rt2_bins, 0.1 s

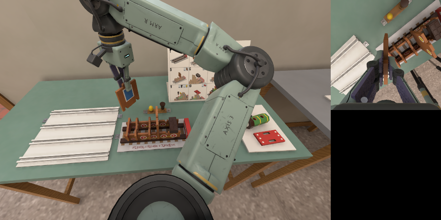R 618 103 218, 1 0 -100, -64 -77 -1, 8. Base. Head -5 48. Camera 235 -6 500, 67 -6 -74, -8 -100 0

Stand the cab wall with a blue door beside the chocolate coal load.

0 123 118 133 129 128 143 237 128 128 128 128 128
